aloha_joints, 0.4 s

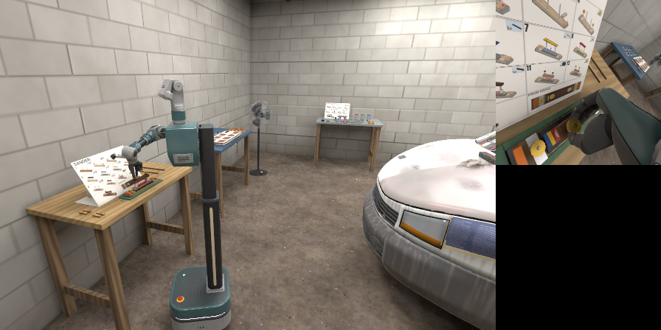R joints 73 53 -94 126 57 -116 157, 399 -233 114, 0 0 -100, 9 -100 0, 18, tips 14 28 124, 24 62 125, 6 61 126, -10 43 56, -22 42 51. Torso joints 788. Base. Camera -141 1486 768, -12 -94 -33, -99 12 0
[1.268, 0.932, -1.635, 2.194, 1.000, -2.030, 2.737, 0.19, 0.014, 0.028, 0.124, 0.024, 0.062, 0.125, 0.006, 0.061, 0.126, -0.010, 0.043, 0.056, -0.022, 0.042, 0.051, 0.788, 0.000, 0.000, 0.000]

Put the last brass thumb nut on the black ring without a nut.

[1.283, 0.927, -1.656, 2.191, 1.009, -2.018, 2.735, 0.25, 0.014, 0.024, 0.124, 0.024, 0.065, 0.125, 0.006, 0.063, 0.125, -0.010, 0.043, 0.056, -0.021, 0.041, 0.052, 0.789, 0.000, 0.000, 0.000]
